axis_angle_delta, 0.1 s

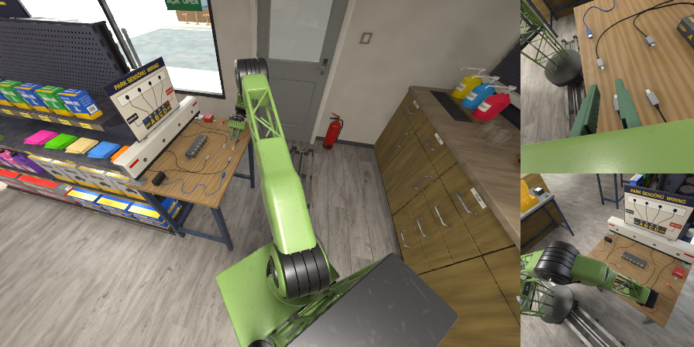R 879 -149 925, -50 61 -61, 76 65 3, 27. Base. Camera 8 155 1652, 56 -33 -76, -51 -86 0

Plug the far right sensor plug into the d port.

position: 1.0 -0.2 -2.0; rotation: 0.54 0.83 -0.15 5.3
